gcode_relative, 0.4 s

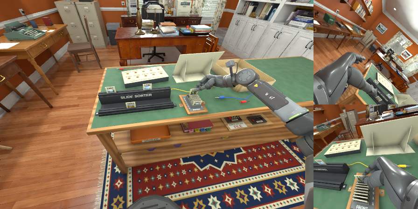R 594 -339 98, 7 71 -70, 99 -15 -5, 0, tips 15 41 124, 17 54 125, 6 45 63, -10 42 56, -22 41 51. L 325 369 336, 71 -67 -20, -69 -73 0, 96, tips 15 12 123, 21 -106 124, 4 -106 125, -13 -107 122, -28 -104 102. Base. Head -10 37. Camera 128 -16 482, 69 -14 -71, -18 -98 2

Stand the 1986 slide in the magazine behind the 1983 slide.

T1 G91 G1 X-3.0 Y-0.5 Z-2.4 A-0.1 B-0.7 C-0.4 S0.0
